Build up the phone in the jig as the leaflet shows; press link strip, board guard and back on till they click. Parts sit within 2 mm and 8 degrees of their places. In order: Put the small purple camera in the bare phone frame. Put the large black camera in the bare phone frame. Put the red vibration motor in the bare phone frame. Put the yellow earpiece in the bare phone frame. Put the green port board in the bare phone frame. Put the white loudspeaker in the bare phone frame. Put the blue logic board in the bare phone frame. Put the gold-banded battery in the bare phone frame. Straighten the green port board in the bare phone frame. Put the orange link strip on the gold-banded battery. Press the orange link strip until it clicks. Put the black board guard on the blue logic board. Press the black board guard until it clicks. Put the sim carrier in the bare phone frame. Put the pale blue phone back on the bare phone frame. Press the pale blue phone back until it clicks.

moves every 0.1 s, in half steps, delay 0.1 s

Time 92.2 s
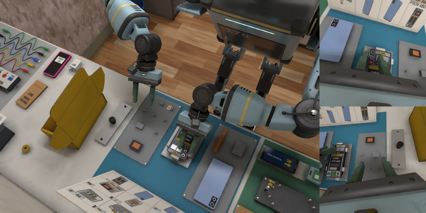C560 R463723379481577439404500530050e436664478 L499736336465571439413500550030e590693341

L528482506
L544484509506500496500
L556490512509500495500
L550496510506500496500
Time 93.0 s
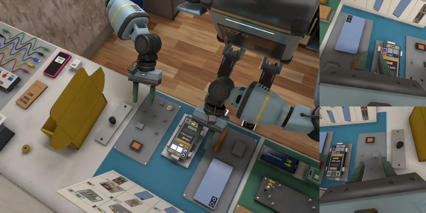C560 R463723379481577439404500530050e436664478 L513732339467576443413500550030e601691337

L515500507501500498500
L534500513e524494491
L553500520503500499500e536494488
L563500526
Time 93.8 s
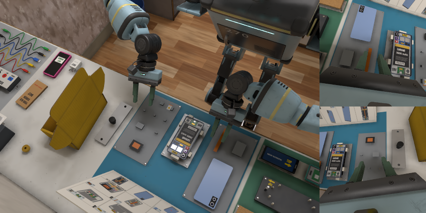C560 R463723379481577439404500530050e436664478 L530735346468577445413499550030e612693334

L502522501
L500512500
L500506500
L500502500
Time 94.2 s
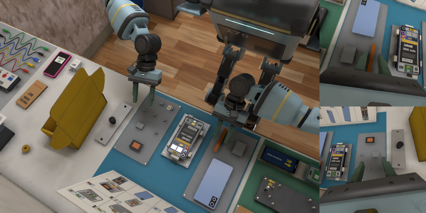C560 R463723379481577439404500530050e436664478 L531740347468578445414500550030e613696334

hold
hold
L500502500500500500497
L500506500500500500496
L500510500
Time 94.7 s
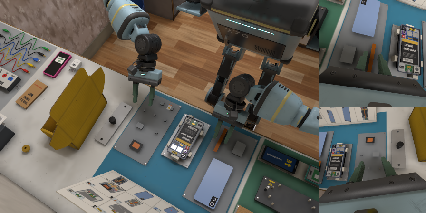C560 R463723379481577439404500530050e436664478 L531740347468578445414500550026e613696334

L500512500500500500497
L500512500
L500508500500500500497
L500506500
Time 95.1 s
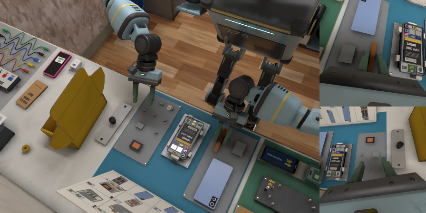C560 R463723379481577439404500530050e436664478 L531743347468578445413500550020e614697335

hold
hold
L500500500500500500497
hold
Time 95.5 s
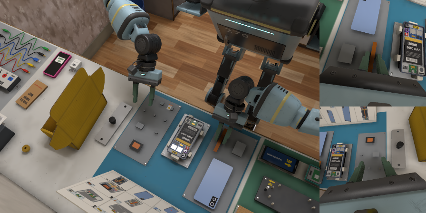C560 R463723379481577439404500530050e436664478 L531743347468578445413500550017e614698335

L500500500500500500497
hold
L500500500500500500497
hold
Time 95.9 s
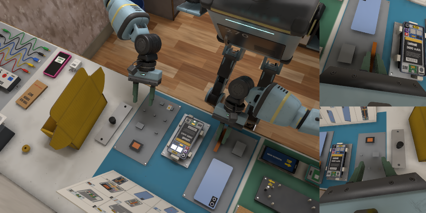C560 R463723379481577439404500530050e436664478 L531743347468578445413500550011e614698335

L500500500500500500497
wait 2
L498486499
L496466500e493476497
L478450505e474468499
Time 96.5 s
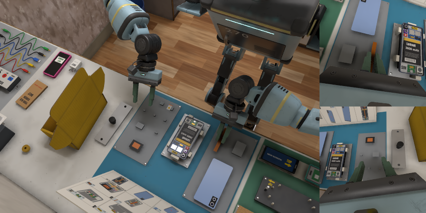C560 R463723379481577439404500530050e436664478 L531741346468578445413500550011e613697335

L452446509e452470504
L427462511e430480514
L407482515e413492526
L407498517e415498532
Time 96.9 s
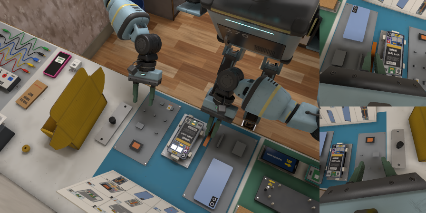C560 R463723379481577439404500530050e436664478 L519732349468578445413500550011e603691336

L414504515e429500531
L436512510
L462520507
L483520503
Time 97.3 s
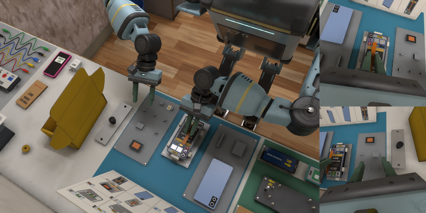C560 R463723379481577439404500530050e436664478 L503733351469578445413500550011e587691342

L493514501
hold
L500502500
hold
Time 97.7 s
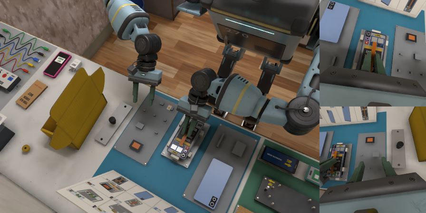C560 R463723379481577439404500530050e436664478 L501736352468578445413500550011e586693344

hold
L502504501
L502508501
hold
L500506500
hold
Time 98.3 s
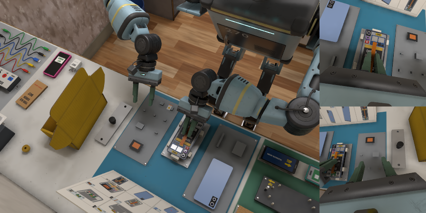C560 R463723379481577439404500530050e436664478 L501737352468578445413500550011e586693344

L500504500
hold
hold
hold
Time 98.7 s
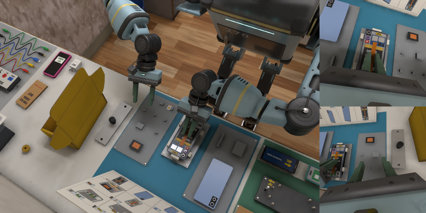C560 R463723379481577439404500530050e436664478 L501738352468578445413500550011e586694344

L500500500502500501504
hold
hold
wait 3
L500492500
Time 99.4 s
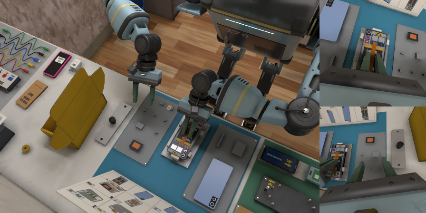C560 R463723379481577439404500530050e436664478 L501738352468578446413499550015e586694344

L500486500500500500491
L500488500
hold
hold
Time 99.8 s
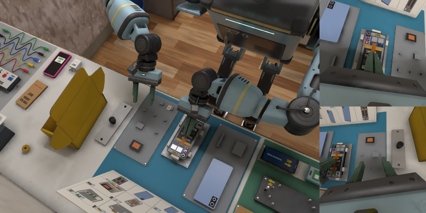C560 R463723379481577439404500530050e436664478 L501736352468578446413499550002e586693344

L498504499
L498508499
L500510500
L500512500
